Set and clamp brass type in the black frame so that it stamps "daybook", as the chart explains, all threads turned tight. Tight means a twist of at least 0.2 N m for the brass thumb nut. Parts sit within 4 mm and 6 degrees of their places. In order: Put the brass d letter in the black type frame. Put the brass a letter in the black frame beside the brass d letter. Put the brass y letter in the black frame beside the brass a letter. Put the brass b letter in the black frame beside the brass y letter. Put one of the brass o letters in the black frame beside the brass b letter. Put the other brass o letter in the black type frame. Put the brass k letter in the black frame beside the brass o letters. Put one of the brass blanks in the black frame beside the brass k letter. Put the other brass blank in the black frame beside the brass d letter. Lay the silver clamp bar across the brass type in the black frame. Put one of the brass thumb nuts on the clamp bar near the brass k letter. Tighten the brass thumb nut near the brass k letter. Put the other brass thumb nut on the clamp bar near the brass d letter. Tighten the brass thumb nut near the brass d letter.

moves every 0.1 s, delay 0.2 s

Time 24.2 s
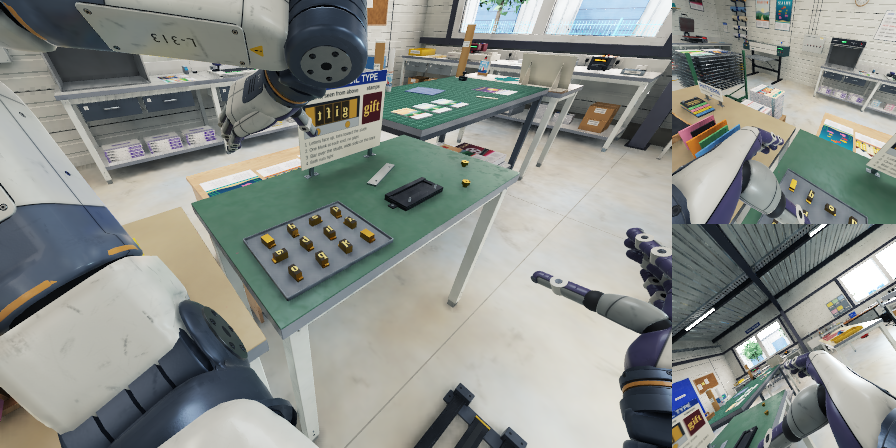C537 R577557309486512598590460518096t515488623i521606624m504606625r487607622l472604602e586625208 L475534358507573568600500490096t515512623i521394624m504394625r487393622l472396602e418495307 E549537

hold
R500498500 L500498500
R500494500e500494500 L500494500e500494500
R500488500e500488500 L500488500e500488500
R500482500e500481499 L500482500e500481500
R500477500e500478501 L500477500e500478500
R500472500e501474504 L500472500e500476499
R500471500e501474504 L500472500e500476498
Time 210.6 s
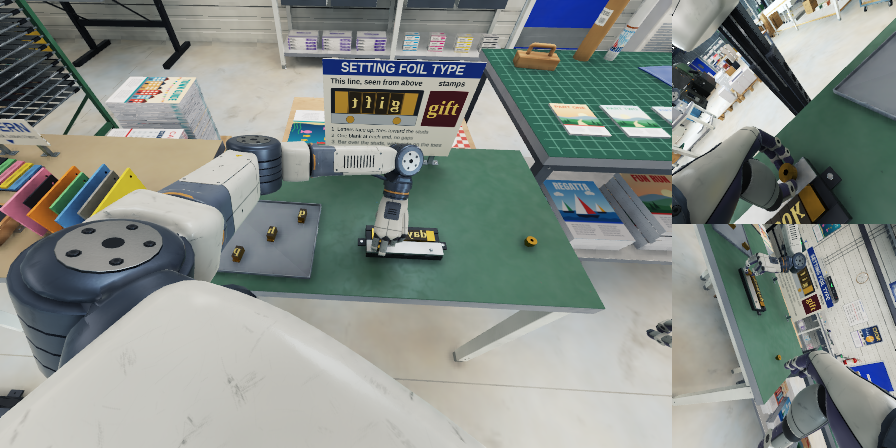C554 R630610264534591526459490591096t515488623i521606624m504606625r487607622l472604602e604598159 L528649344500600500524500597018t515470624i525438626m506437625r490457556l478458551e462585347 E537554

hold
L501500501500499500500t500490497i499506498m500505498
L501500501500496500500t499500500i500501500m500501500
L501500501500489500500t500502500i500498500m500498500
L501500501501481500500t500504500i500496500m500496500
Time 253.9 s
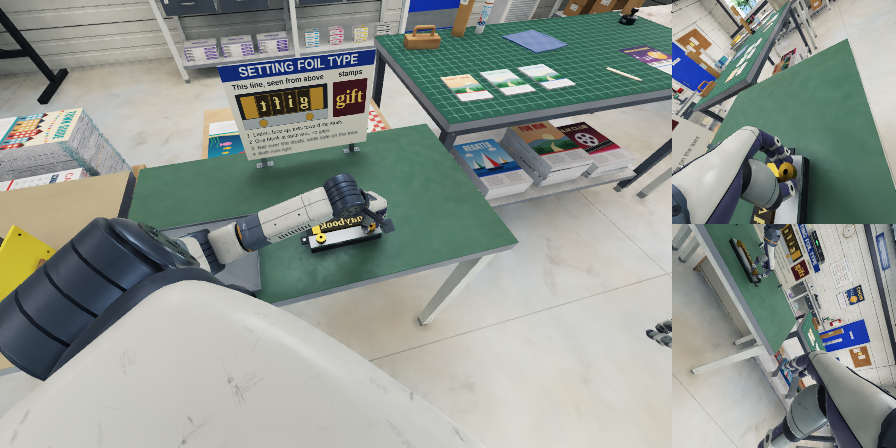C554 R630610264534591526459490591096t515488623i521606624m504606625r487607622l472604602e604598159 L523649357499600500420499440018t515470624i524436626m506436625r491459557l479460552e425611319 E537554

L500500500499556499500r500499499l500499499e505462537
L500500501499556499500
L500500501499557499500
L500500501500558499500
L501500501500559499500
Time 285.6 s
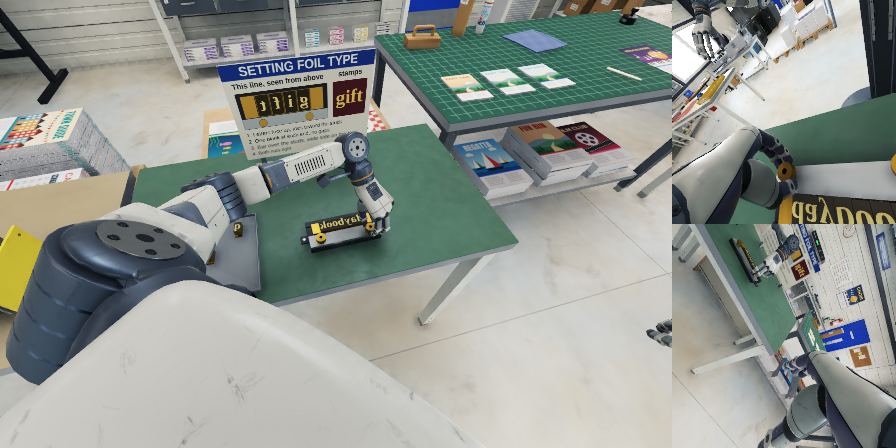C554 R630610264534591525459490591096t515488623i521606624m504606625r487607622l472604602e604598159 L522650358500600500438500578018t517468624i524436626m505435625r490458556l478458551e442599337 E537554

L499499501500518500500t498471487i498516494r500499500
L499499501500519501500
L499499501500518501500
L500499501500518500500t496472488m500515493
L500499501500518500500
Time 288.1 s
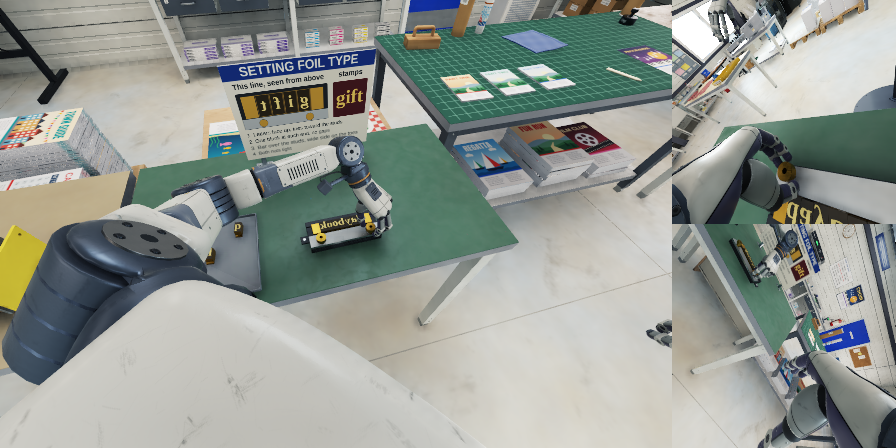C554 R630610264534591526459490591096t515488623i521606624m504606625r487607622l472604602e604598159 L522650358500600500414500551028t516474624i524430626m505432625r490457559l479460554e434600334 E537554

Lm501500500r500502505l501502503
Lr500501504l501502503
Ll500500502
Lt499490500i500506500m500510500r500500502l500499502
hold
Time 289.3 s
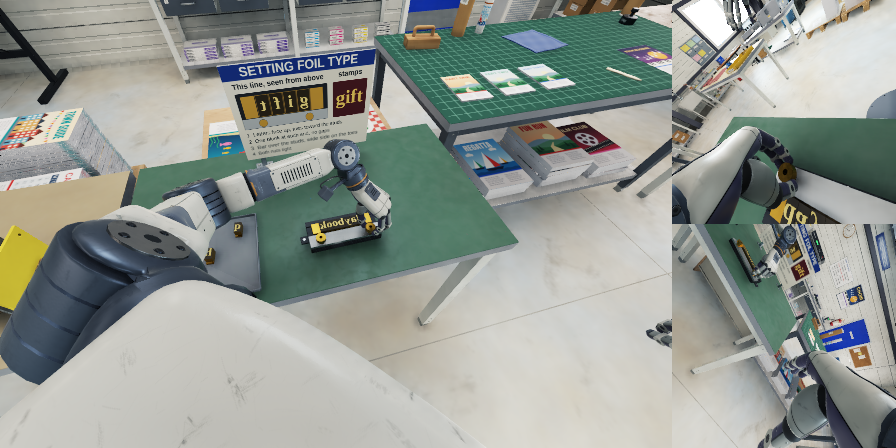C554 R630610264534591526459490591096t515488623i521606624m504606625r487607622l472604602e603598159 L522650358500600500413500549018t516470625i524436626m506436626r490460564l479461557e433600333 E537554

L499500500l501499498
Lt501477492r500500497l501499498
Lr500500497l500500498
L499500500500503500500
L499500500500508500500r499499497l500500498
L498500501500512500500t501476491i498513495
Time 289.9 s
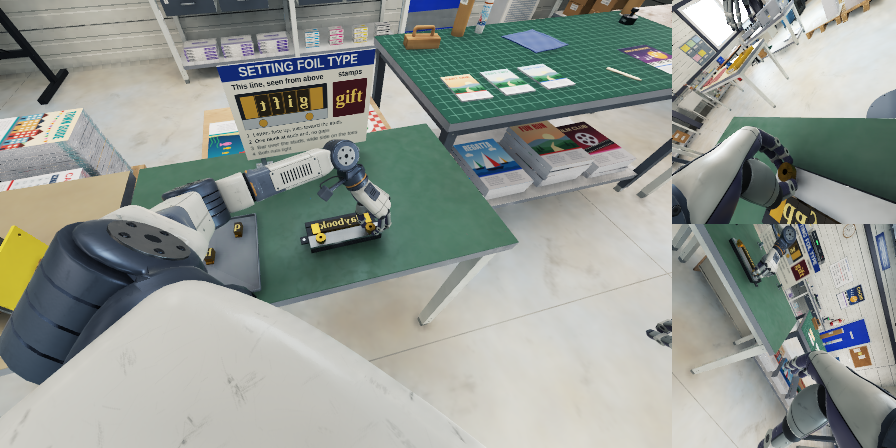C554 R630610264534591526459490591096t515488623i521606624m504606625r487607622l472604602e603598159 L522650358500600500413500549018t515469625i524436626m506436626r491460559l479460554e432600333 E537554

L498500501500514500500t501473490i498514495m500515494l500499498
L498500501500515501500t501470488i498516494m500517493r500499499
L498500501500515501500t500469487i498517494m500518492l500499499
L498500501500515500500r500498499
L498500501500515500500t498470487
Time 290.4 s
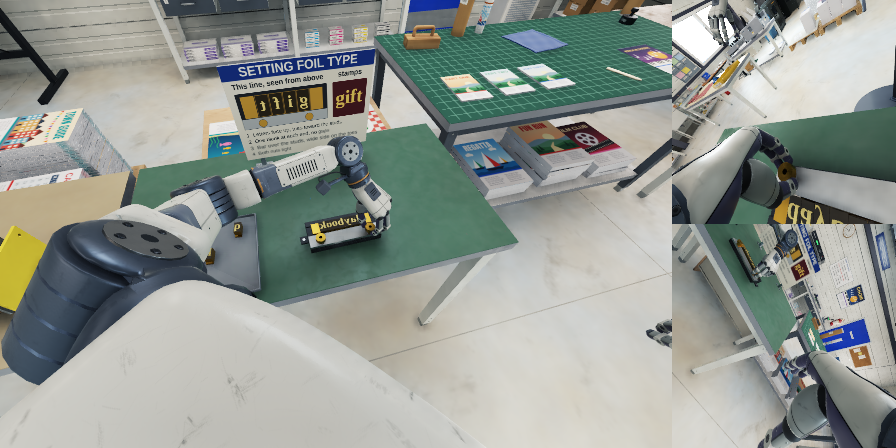C554 R630610264534591526459490591096t515488623i521606624m504606625r487607622l472604602e603598159 L522650358500600500425500566017t518468624i524436625m506436626r490458557l478459551e438600336 E537554

L498500501500515500500
L498500501500515501500
L498500501500515501500t494471488
L498500501500515501500
L498500501500513500500
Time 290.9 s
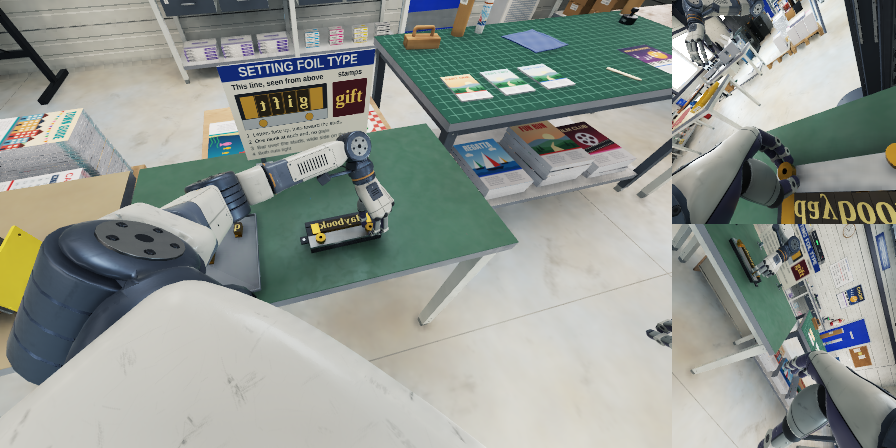C554 R630610264534591526459490591096t515488623i521606624m504606625r487607622l472604602e603598159 L522650358500600500444500583016t521468624i525437625m506436626r490457556l478459551e444599338 E537554

Lt492471487
L497500501
hold
hold
L497500501500505501500t492470487
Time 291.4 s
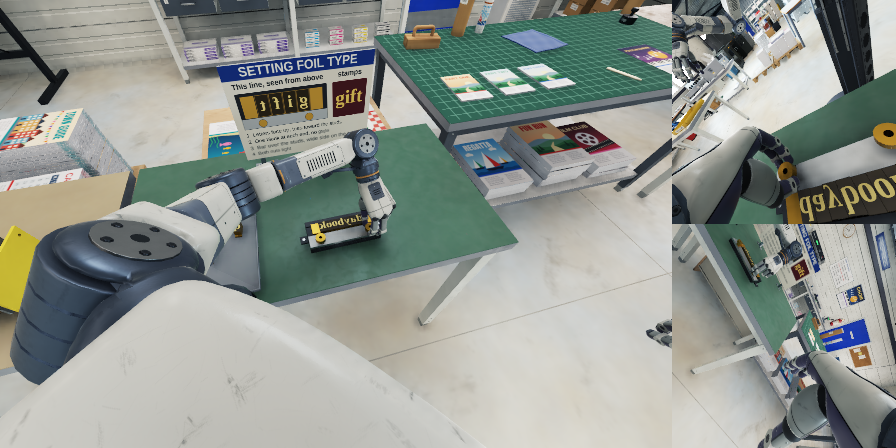C554 R630610264534591526459490591096t515488623i521606624m504606625r487607622l472604602e603598159 L522650358501600500453501588017t519468624i525436626m506436626r490457556l478459551e447598338 E537554

L497500501500509501500
L497500501500511501500
L497500501500511500500
hold
Lt492471487m499516493
L497500501500502501500
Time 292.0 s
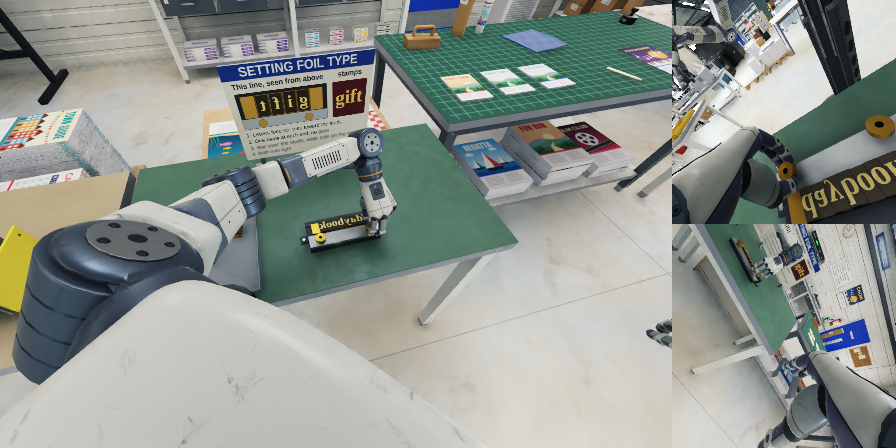C554 R630610264534591526459490591096t515488623i521606624m504606625r487607622l472604602e603598159 L522650358501600499465501594017t518468624i525436626m506437626r490457556l478459551e450598339 E537554

hold
hold
Lt495485495i498508498m501509497
Lt501500500i499500500m500501500
Lt500503500i500497500m500498500
Lt500504500i500496500m500496500
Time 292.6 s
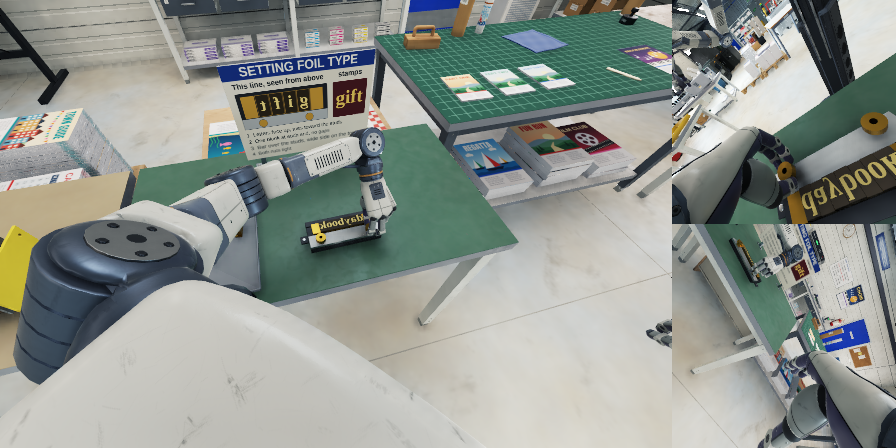C554 R630610264534591526459490591096t515488623i521606624m504606625r487607622l472604602e603598159 L522650359500600499466501594017t517468624i525436626m504436626r490457556l478459551e451598340 E537554

Lt499508500i500494499m501494499r500501502l500501501
Lt498507500i499495500m501495499r500500504l501503503
Li499499500m502496499r500501504l501502505
Lt498505500m502500499r500502506
Lt497505501r500502505
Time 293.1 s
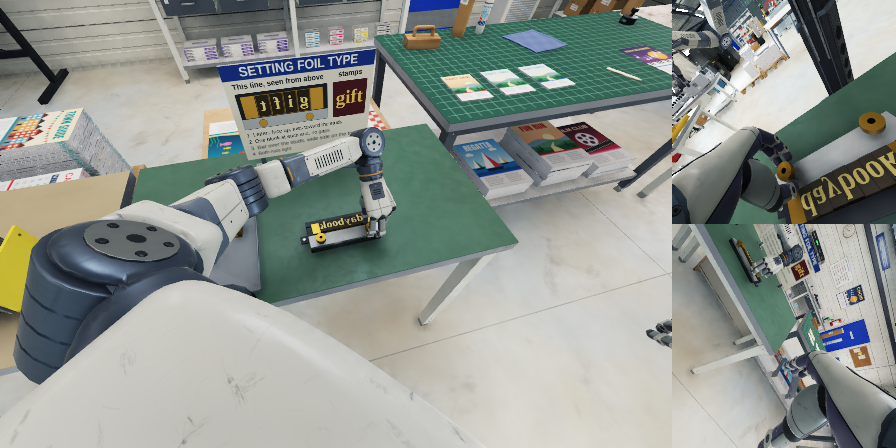C554 R630610264534591526459490591096t515488623i521606624m504606625r487607622l472604602e604598159 L522650359500600499467501594029t517473624i525428626m505429626r490457559l479461553e451597340 E537554

L500500501t497505501m500502500r500501504l500499503
L500498501t497506501l500500503
L500495501r500500502l500500502
L500492501t498506501l500500502
L500488500t500499500
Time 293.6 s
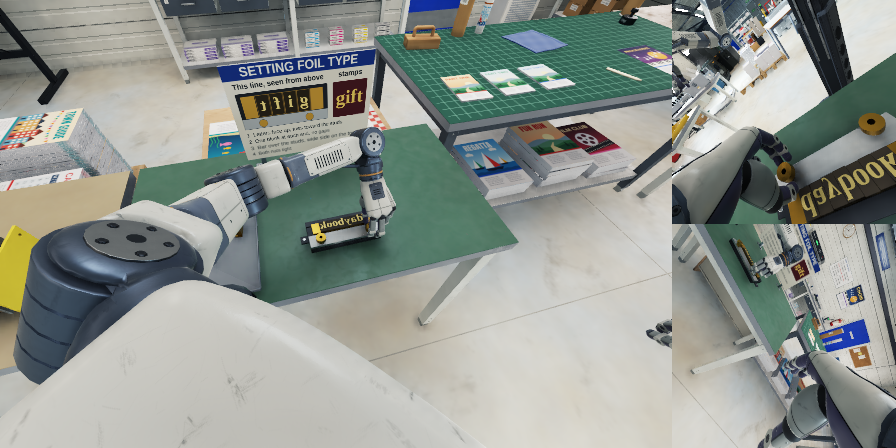C554 R630610264534591526459490591096t515488623i521606624m504606625r487607622l472604602e604598159 L522649359500600499467501594033t514478625i524430626m506430625r490459565l479461558e451597340 E537554

L500487500t501497500
L500488500
L500492500
L500496500
hold
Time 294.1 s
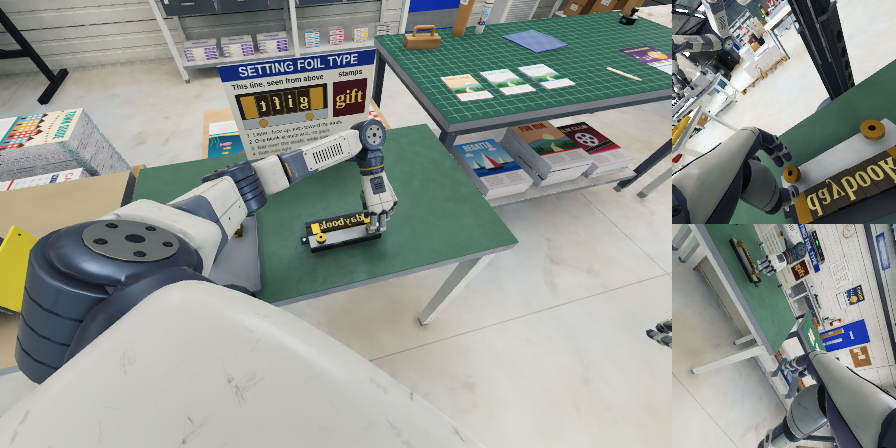C554 R630610264534591526459490591096t515488623i521606624m504606625r487607622l472604602e604598159 L522644359500600499467501594031t514477625i524430626m506430625r490460566l478460560e450596341 E537554

hold
L500493500t501505500i500495500m500495500
L500485499501500500500t501517500i500483500m500483500
L497476496502500499500t500517500i500483500m500483500
L494472491504500497500
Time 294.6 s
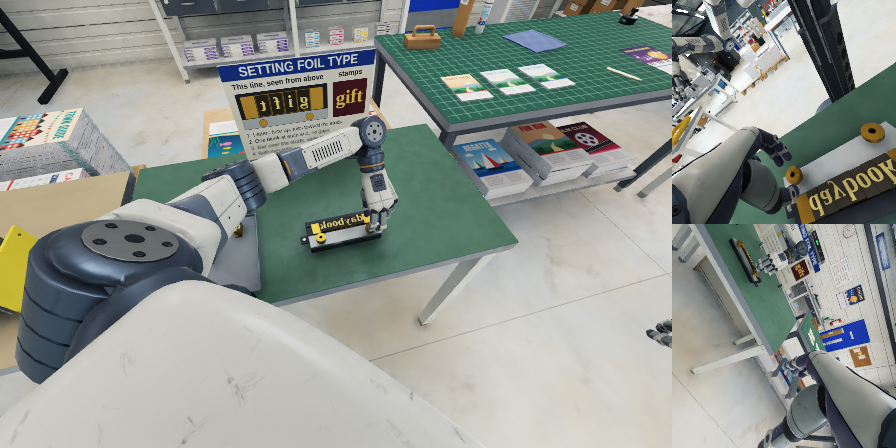C554 R630610264534591526459490591096t515488623i521606624m504606625r487607622l472604602e603598159 L522641359500600500467500594043t515482625i524424626m506424626r490460566l478460560e450595341 E537554

L487468483509500493500e462490499
L481467475514500490500
L477468470516500488500
L477472469515500488500
L480477473513500490500
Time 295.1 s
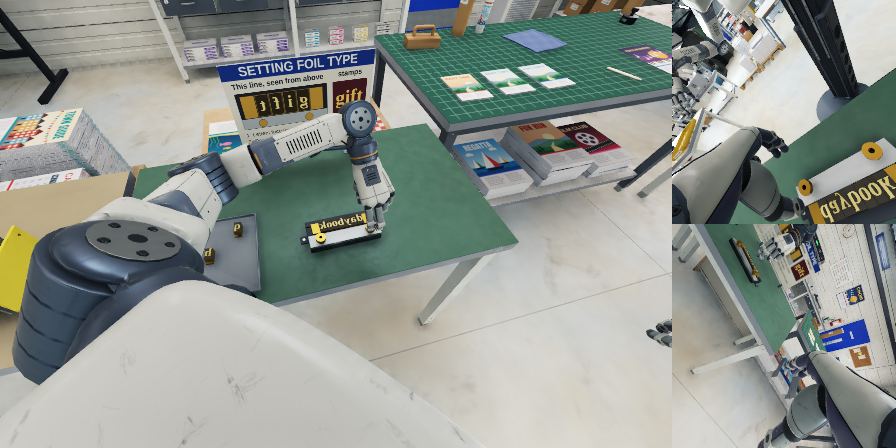C554 R630610264534591526459490591096t515488623i521606624m504606625r487607622l472604602e603598159 L516626350512598517466488593067t515494625i524412626m506412625r490460566l478460560e431590340 E537554

L483481476510500492500
L487484481507500494500
L489487485505500496500
L493491490503500498500
L495495493
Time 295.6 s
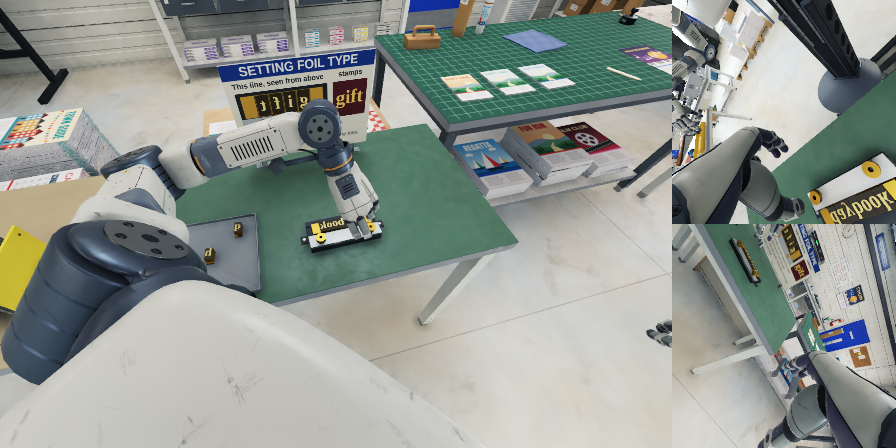C554 R630610264534591526459490591096t515488623i521606624m504606625r487607622l472604602e603598159 L508617340524591533464477590067t515494625i524412626m506412625r490460566l478460560e414583335 E537554

L498497497
L499499499
hold
hold
hold
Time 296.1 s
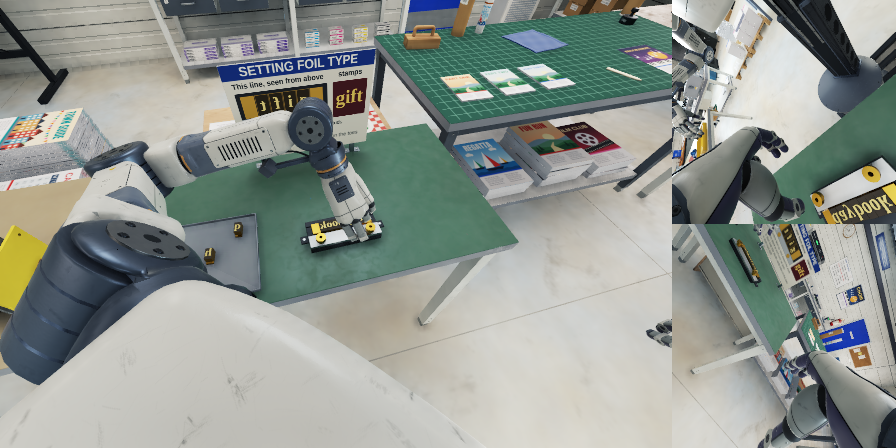C554 R630610264534591526459490591096t515488623i521606624m504606625r487607622l472604602e603598159 L507615338524591534464476590067t515494625i524412626m506412625r490460566l478460560e412581334 E537554

hold
hold
hold
hold
hold
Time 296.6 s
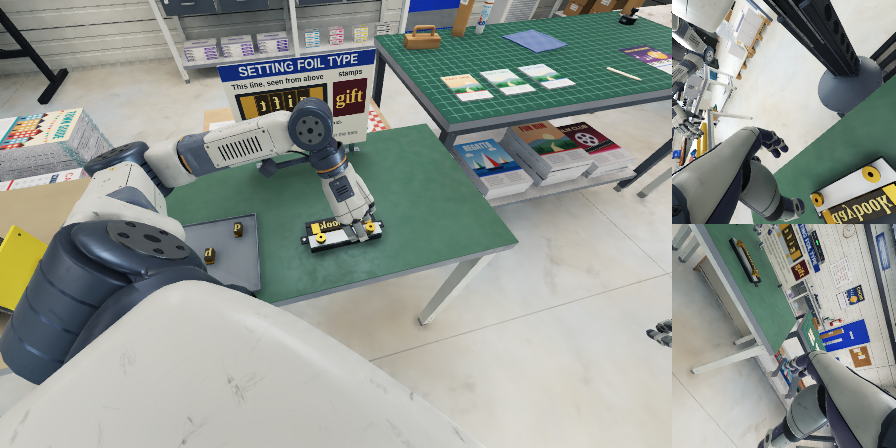C554 R630610264534591526459490591096t515488623i521606624m504606625r487607622l472604602e604598159 L507615338524591534464476590067t515494625i524412626m506412625r490460566l478460560e412581334 E537554

hold
hold
hold
hold
hold
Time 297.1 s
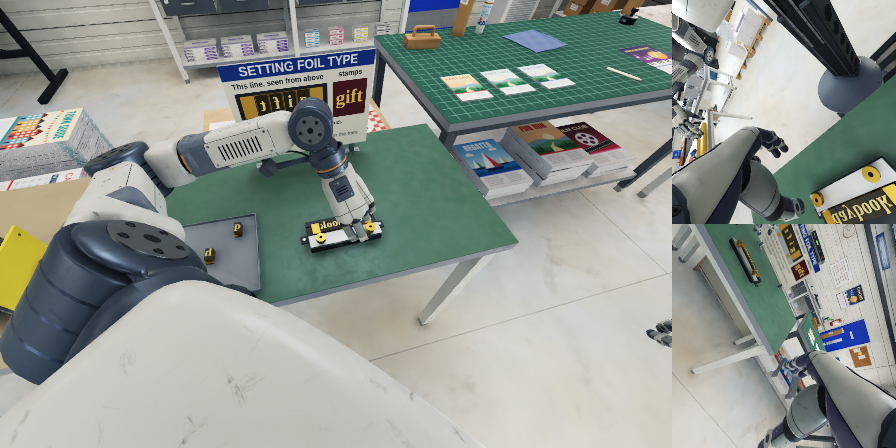C554 R630610264534591526459490591096t515488623i521606624m504606625r487607622l472604602e604598159 L507615338524591534464476590067t515494625i524412626m506412625r490460566l478460560e412581334 E537554

done
